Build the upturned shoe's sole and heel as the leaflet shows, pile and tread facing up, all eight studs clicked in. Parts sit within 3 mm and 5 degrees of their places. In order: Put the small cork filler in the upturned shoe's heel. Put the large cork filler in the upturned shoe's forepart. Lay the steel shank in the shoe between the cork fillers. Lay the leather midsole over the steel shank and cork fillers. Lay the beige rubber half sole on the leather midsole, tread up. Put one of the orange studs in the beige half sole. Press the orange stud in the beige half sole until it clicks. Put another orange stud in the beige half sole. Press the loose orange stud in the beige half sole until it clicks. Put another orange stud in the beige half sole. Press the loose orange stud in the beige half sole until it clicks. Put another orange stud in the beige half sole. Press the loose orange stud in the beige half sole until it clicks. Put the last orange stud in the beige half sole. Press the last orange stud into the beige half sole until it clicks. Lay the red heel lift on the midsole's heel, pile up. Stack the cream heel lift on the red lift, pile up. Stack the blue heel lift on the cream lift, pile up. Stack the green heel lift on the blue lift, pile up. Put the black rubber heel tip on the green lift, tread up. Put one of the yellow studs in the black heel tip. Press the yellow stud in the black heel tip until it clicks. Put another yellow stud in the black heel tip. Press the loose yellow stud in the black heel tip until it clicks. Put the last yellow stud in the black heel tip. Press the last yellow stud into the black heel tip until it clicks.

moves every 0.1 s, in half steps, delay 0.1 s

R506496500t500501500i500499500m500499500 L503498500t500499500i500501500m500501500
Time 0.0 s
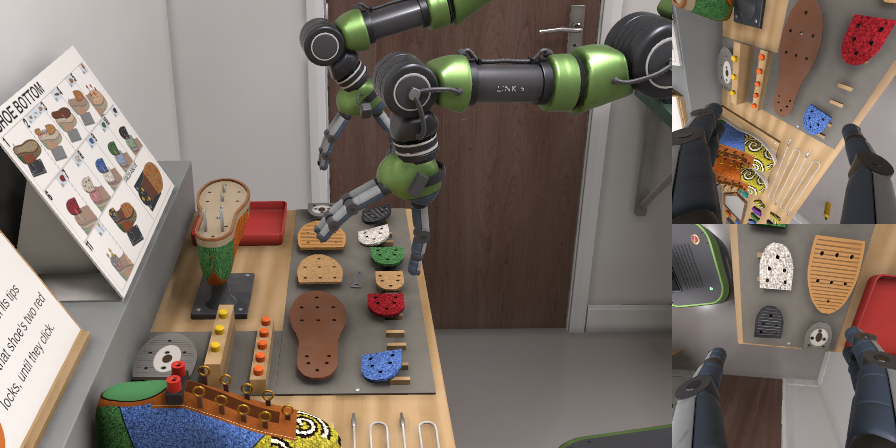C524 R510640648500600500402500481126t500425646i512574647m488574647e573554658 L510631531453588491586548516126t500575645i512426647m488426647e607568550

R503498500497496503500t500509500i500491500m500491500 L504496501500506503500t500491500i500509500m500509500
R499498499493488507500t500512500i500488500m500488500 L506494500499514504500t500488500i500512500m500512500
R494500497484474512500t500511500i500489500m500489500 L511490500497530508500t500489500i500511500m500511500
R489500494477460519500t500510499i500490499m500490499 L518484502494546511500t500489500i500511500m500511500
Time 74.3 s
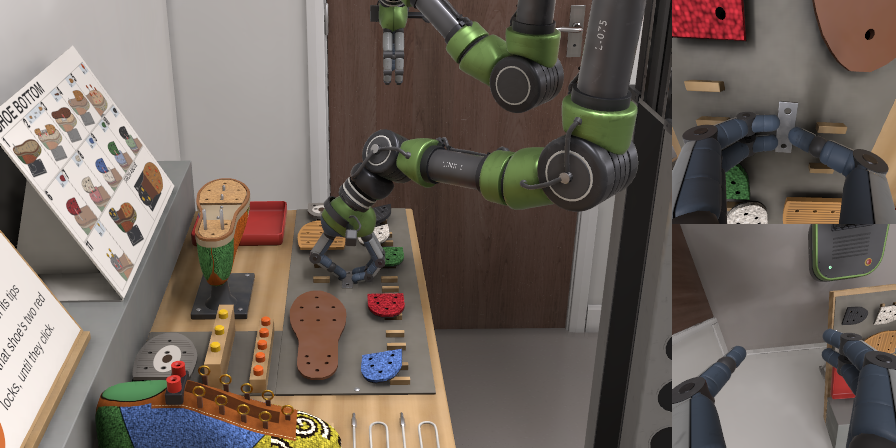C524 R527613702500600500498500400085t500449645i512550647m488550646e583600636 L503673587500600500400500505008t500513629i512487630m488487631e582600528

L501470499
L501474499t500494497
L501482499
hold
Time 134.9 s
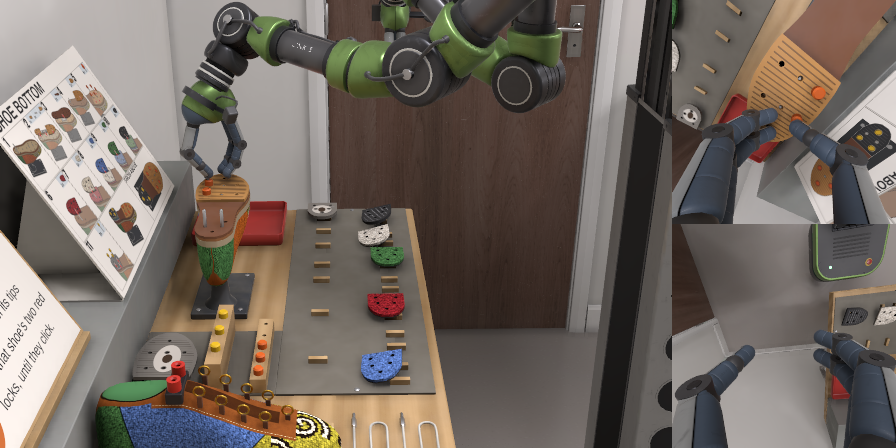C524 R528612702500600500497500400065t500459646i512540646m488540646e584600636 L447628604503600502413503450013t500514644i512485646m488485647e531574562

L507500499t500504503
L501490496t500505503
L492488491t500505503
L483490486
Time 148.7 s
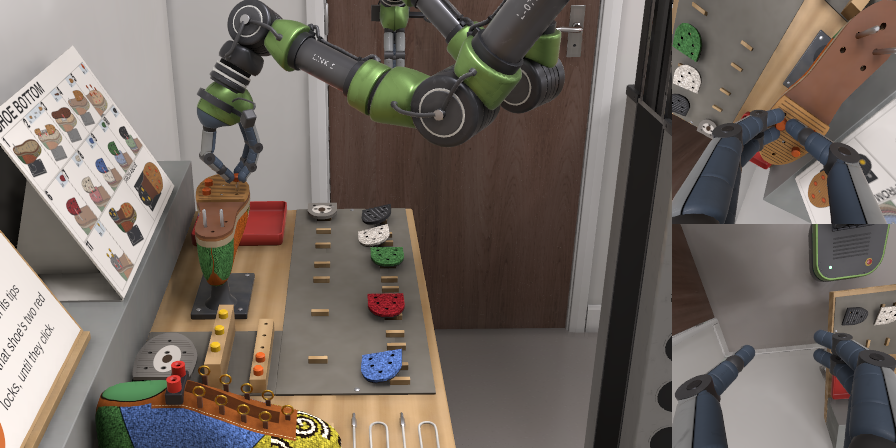C524 R528612702500600500497500400065t500459646i512540646m488540646e584600636 L457625591506600507414509451003t500510645i512492647m488489647e541586551

hold
hold
L500500497507500502500
L500500497513500504500
L500500497513500504500
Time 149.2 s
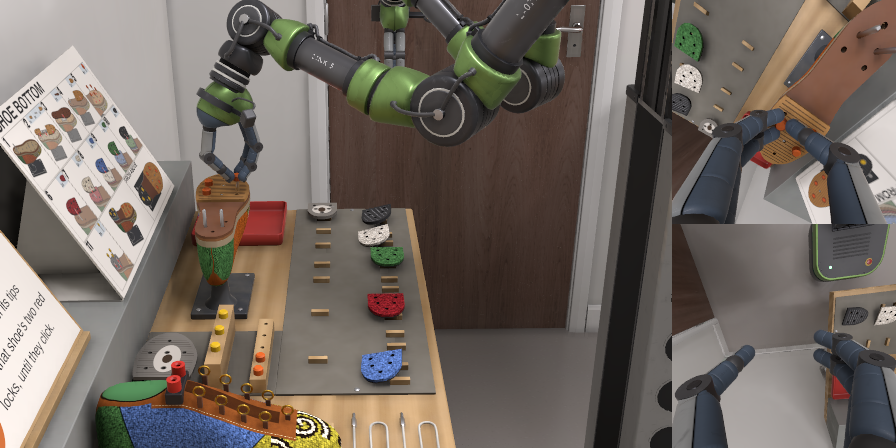C524 R528612702500600500497500400065t500459646i512540646m488540646e584600636 L456624591506599509414510451003t500510645i512492647m488489647e541585551

hold
L501500499
L501504499
L501506499
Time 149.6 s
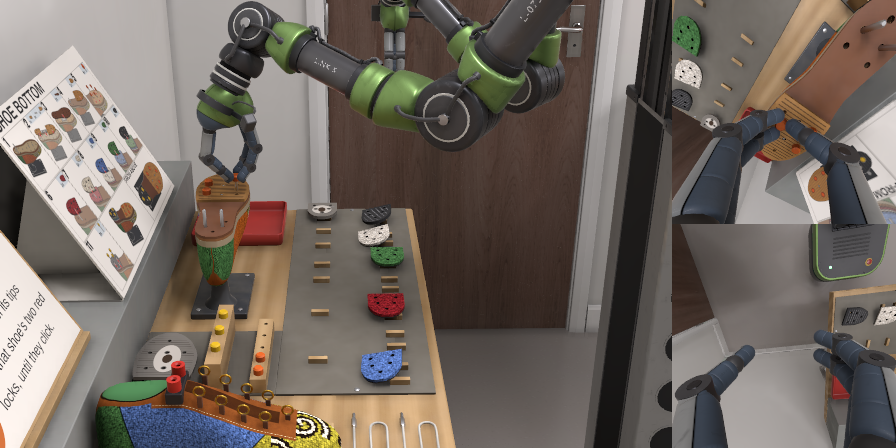C524 R528612702500600500497500400065t500459646i512540646m488540646e584600636 L456625591504599513413510451003t500510645i512492647m488489647e542587550

L503508497
L503508497
L503508497
L503506497
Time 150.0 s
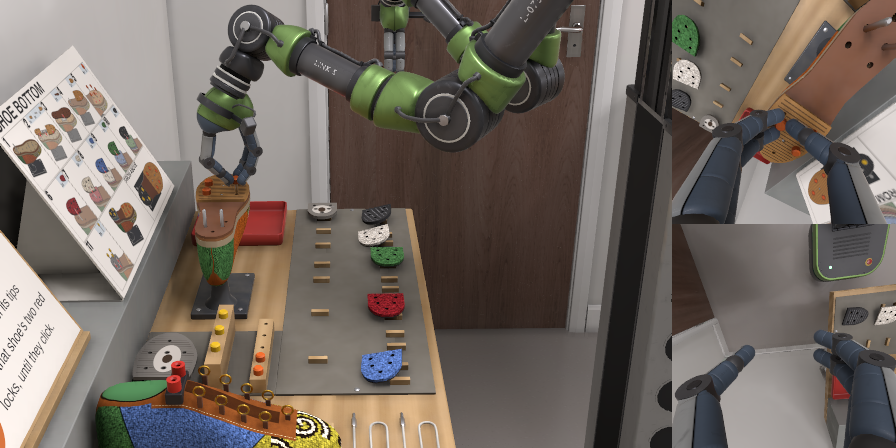C524 R528612702500600500497500400065t500459646i512540646m488540646e584600636 L456626591504599513413510451003t500510645i512492647m488489647e542587549

hold
hold
L501498499
L501490499
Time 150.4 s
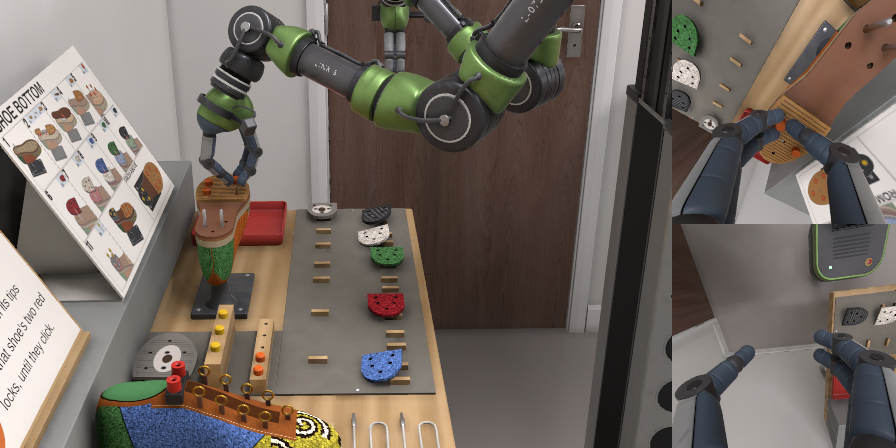C524 R528612702500600500497500400065t500459646i512540646m488540646e584600636 L456626591504599513413510451002t500510645i512492647m488489647e542587549

L503488497
hold
L503494497t500497499i500504498
hold
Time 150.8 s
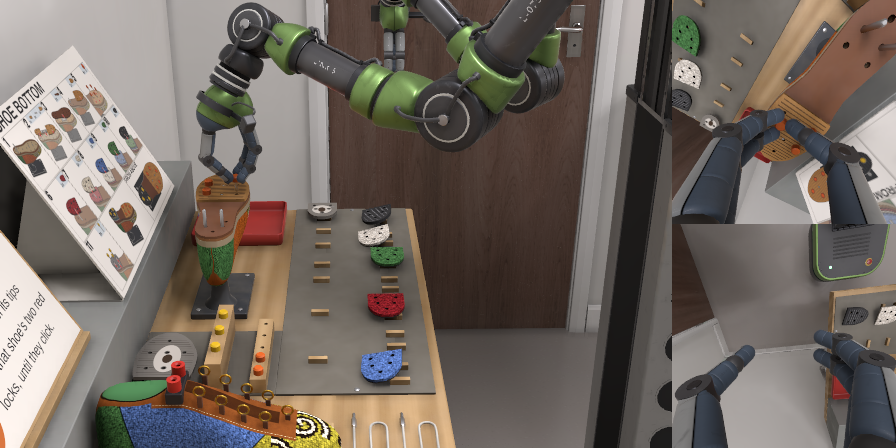C524 R528612702500600500497500400065t500459646i512540646m488540646e584600636 L456625591505599513413511451003t500510645i512492647m488489647e542587549

hold
hold
L501498499499500496500
L501498499497500494500
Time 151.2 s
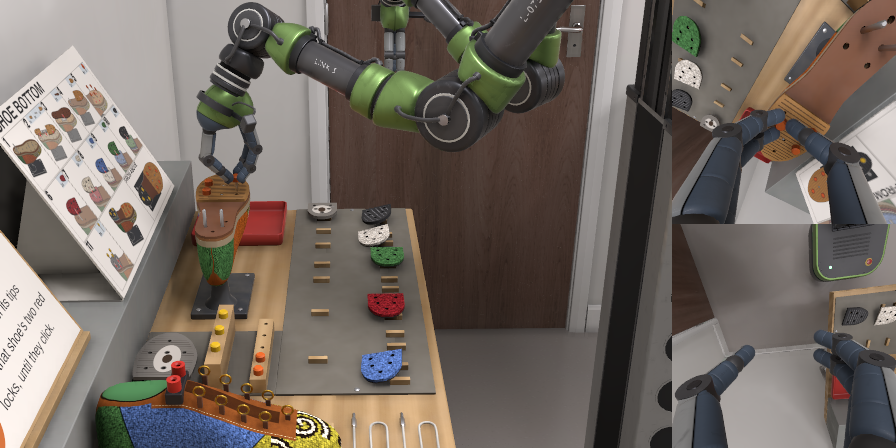C524 R528612702500600500497500400065t500459646i512540646m488540646e584600636 L456625591505599513413511451003t500510645i512492646m488489647e542587549

L501498499497500494500
hold
L503500497
L503502497
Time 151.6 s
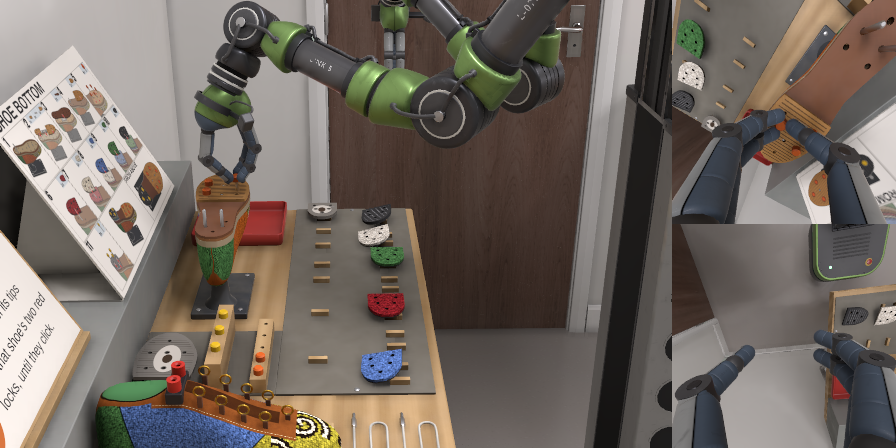C524 R528612702500600500497500400065t500459646i512540646m488540646e584600636 L456625591507599512414512451003t500510645i512492646m488489647e541586550

L503506497
L501508499
L501510499
L501508499
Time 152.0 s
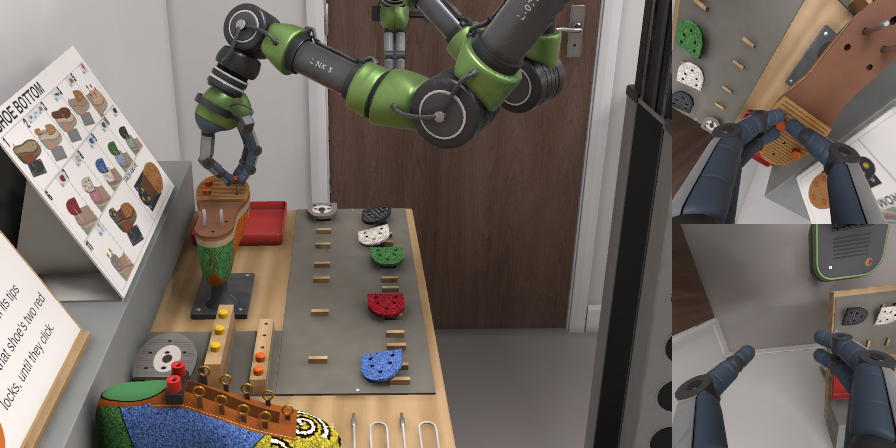C524 R528612702500600500497500400065t500459646i512540646m488540646e584600636 L456626591508599512414512451003t500510645i512492646m488489647e541586550

L503506497
hold
hold
hold
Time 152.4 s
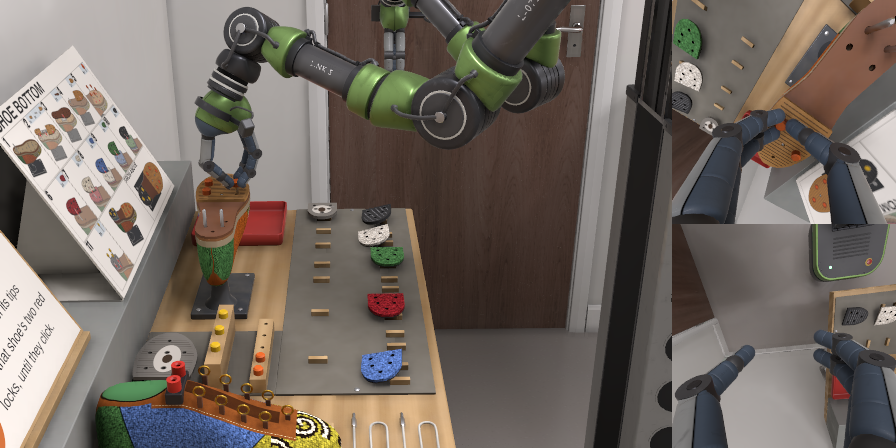C524 R528612702500600500497500400065t500459646i512540646m488540646e584600636 L456627591508599512414512451003t500510645i512492646m488489647e541586550

L501500499496500501500
L503502500494500503500
L503502500491500503500
L503502500490500504500
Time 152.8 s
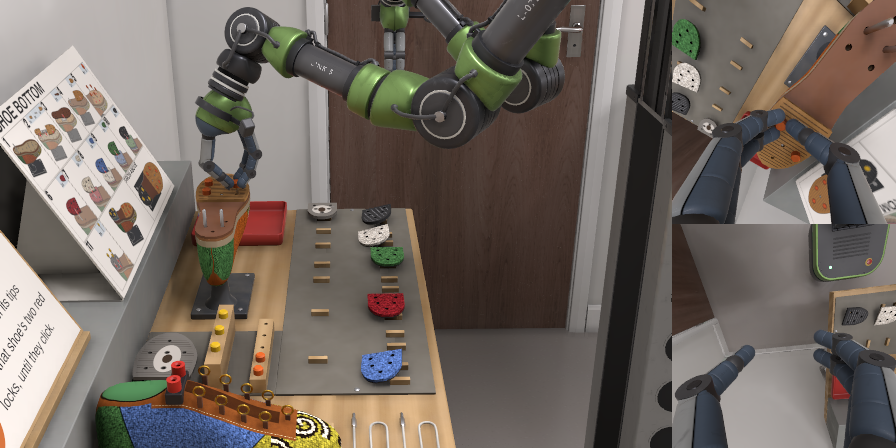C524 R528612702500600500497500400065t500459646i512540646m488540646e584600636 L456627591507599510414511451003t500510645i512492646m488489647e541586550

L503502500490500504500
L503504500491500506500
L503510500493500504500
L501516499494500503500t500496499i500502500
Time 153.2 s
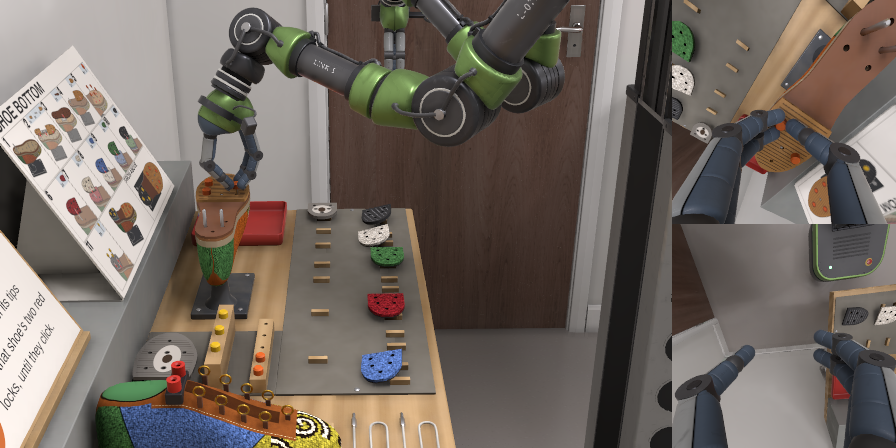C524 R528612702500600500497500400065t500459646i512540646m488540646e584600636 L456628591505600505413506450003t500510645i512492646m488489647e541586552

L501514499
hold
hold
L503500497
